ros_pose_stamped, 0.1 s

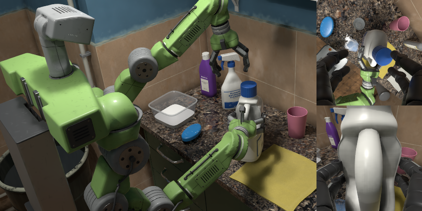R 630 -105 1073, 80 56 -22, 57 -82 0, 77, tips 19 -46 146, 18 48 147, -18 51 147, -18 -49 146. L 612 -51 1270, 19 -5 -98, 68 -72 17, 78, tips 18 47 147, 18 -47 147, -18 -47 147, -18 47 147. Camera -253 -1023 1902, 43 75 -50, 82 -56 -14
right_pose: {position: {x: 0.6304, y: -0.1052, z: 1.0727}, orientation: {x: -0.746, y: -0.234, z: -0.596, w: 0.186}}
right_gripper: {position: 0.0771}
right_thumb: {thumb_x: 0.0187, thumb_y: -0.0456, thumb_z: 0.1463}
right_index: {index_x: 0.0184, index_y: 0.0476, index_z: 0.1466}
right_middle: {middle_x: -0.0184, middle_y: 0.0511, middle_z: 0.1468}
right_ring: {ring_x: -0.0184, ring_y: -0.0493, ring_z: 0.1465}
left_pose: {position: {x: 0.6120, y: -0.0511, z: 1.2698}, orientation: {x: 0.923, y: 0.372, z: 0.078, w: 0.061}}
left_gripper: {position: 0.0778}
left_thumb: {thumb_x: 0.0184, thumb_y: 0.0470, thumb_z: 0.1470}
left_index: {index_x: 0.0184, index_y: -0.0468, index_z: 0.1466}
left_middle: {middle_x: -0.0184, middle_y: -0.0468, middle_z: 0.1466}
left_ring: {ring_x: -0.0184, ring_y: 0.0468, ring_z: 0.1466}

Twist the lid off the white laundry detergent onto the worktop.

right_pose: {position: {x: 0.6032, y: -0.1100, z: 1.0780}, orientation: {x: -0.742, y: -0.235, z: -0.599, w: 0.188}}
right_gripper: {position: 0.0620}
right_thumb: {thumb_x: 0.0184, thumb_y: -0.0051, thumb_z: 0.1350}
right_index: {index_x: 0.0184, index_y: -0.0127, index_z: 0.1237}
right_middle: {middle_x: -0.0184, middle_y: -0.0107, middle_z: 0.1268}
right_ring: {ring_x: -0.0184, ring_y: 0.0131, ring_z: 0.1238}
left_pose: {position: {x: 0.6037, y: -0.0816, z: 1.2641}, orientation: {x: 0.958, y: 0.273, z: 0.066, w: 0.056}}
left_gripper: {position: 0.0780}
left_thumb: {thumb_x: 0.0184, thumb_y: 0.0472, thumb_z: 0.1470}
left_index: {index_x: 0.0184, index_y: -0.0472, index_z: 0.1458}
left_middle: {middle_x: -0.0184, middle_y: -0.0472, middle_z: 0.1458}
left_ring: {ring_x: -0.0184, ring_y: 0.0472, ring_z: 0.1458}
